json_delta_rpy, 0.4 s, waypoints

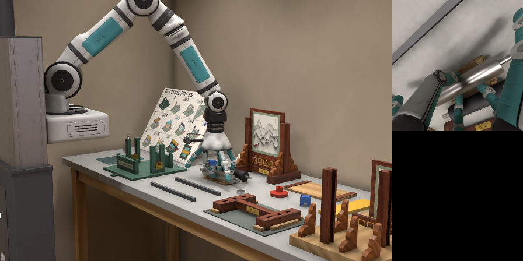R 508 -209 28, 0 0 -100, 100 5 0, 46, tips 0 -6 146, 111 -36 130, 24 36 148, -23 37 148, -110 -36 130. Base. Camera -562 -1677 494, 55 82 -17, 83 -56 0

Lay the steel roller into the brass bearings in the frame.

{"arm": {"position": {"x": 1.1, "y": 0.3, "z": 28.4}, "rotation": {"roll": 0.0, "pitch": 0.0, "yaw": 0.1}, "grip": 0.19, "thumb": {"thumb_x": 0.0, "thumb_y": 16.7, "thumb_z": -11.6}, "index": {"index_x": 1.2, "index_y": -0.3, "index_z": -1.2}, "middle": {"middle_x": -6.3, "middle_y": -15.5, "middle_z": -4.2}, "ring": {"ring_x": 4.9, "ring_y": -10.7, "ring_z": -2.6}, "little": {"little_x": -1.5, "little_y": -0.6, "little_z": -0.8}}}
